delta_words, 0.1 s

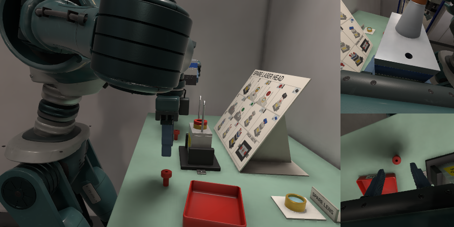R 4 204 551, 2 100 0, 7 0 100, 56. L 64 77 897, 1 33 -94, -100 0 -1, 56. Base. Camera 304, 1 22 97, 100 -5 0

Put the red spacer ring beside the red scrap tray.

R left 1 up 31 near 1 cw 10 tipright 1 L left 5 up 3 away 16 tipaway 0 close 16 B500500500
